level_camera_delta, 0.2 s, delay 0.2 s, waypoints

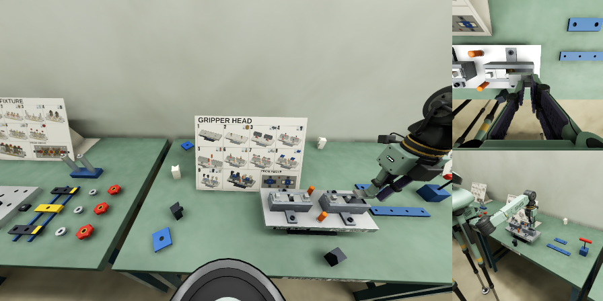R 413 358 241, 0 100 -2, 100 0 -4, 11. Base. Head 1 41. Camera 538, 0 65 76, 100 0 0

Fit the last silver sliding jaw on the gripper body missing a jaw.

R500503503487501500489 B500500500
